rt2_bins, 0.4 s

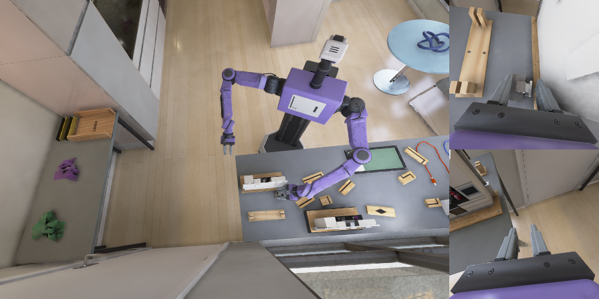R 546 -361 137, 62 22 -75, 33 -94 0, 28. L 650 59 66, 23 -60 -77, -93 -36 0, 49. Base. Camera 939 -73 1347, -31 -24 -92, -43 90 -9

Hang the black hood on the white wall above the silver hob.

0 128 128 128 128 128 128 179 128 128 128 128 128 128 255 128 128 128
